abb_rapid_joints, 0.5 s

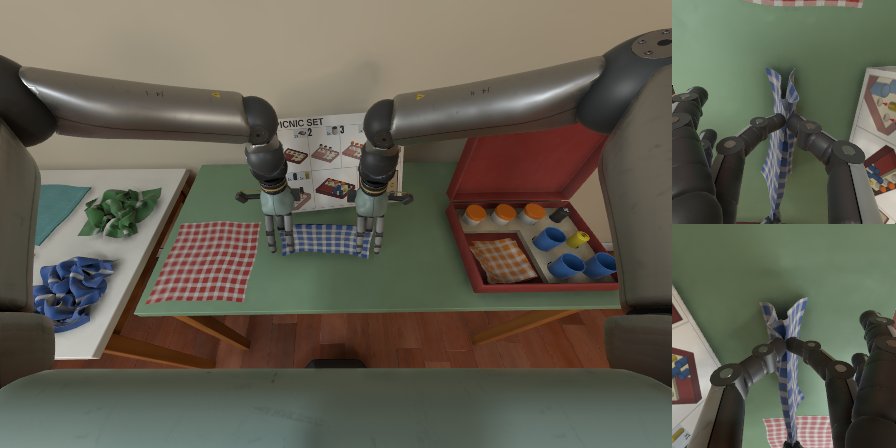R joints 105 20 -116 101 -66 9 -9, 512 -83 127, 1 1 -100, -100 1 -1, 0, tips 0 -7 146, 23 78 145, 0 9 148, -23 78 145. L joints 105 28 -116 103 -69 9 -16, 515 139 127, -1 0 -100, 100 1 -1, 0, tips 0 12 145, 23 -78 145, 0 -6 147, -23 -77 145. Torso joints 772. Base. Head 0 54. Camera 129 0 668, 58 0 -81, 0 -100 0
T_ROB_R: MoveAbsJ [105.2,20.2,-116.1,101.5,-66.5,9.2,-9.1], vmax, fine, tool0;
T_ROB_R: g_MoveTo 0.0;
T_ROB_R: Set_thumb [0.0,-6.6,145.5];
T_ROB_R: Set_index [23.0,77.6,145.3];
T_ROB_R: Set_middle [0.0,8.7,147.6];
T_ROB_R: Set_ring [-23.0,77.8,144.9];
T_ROB_L: MoveAbsJ [104.7,28.0,-115.7,103.1,-69.0,8.6,-15.9], vmax, fine, tool0;
T_ROB_L: g_MoveTo 0.0;
T_ROB_L: Set_thumb [0.0,11.5,145.1];
T_ROB_L: Set_index [23.0,-77.6,144.9];
T_ROB_L: Set_middle [0.0,-5.6,147.0];
T_ROB_L: Set_ring [-23.0,-77.0,144.8];
Set_torso [771.5];
Set_base [0.0,0.0,0.0];
Set_head [-0.1,54.3];

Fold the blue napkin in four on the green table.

T_ROB_R: MoveAbsJ [107.8,22.7,-117.0,101.5,-66.8,11.4,-11.8], vmax, fine, tool0;
T_ROB_R: g_MoveTo 0.5;
T_ROB_R: Set_thumb [0.0,2.2,141.3];
T_ROB_R: Set_index [23.0,77.5,145.4];
T_ROB_R: Set_middle [0.0,-5.2,141.9];
T_ROB_R: Set_ring [-23.0,77.9,144.8];
T_ROB_L: MoveAbsJ [105.6,24.5,-114.2,100.3,-70.7,10.9,-15.1], vmax, fine, tool0;
T_ROB_L: Set_thumb [0.0,2.8,141.4];
T_ROB_L: Set_index [23.0,-77.7,144.8];
T_ROB_L: Set_middle [0.0,8.3,140.3];
T_ROB_L: Set_ring [-23.0,-77.1,144.7];
Set_torso [772.6];
Set_base [0.0,-0.2,0.0];
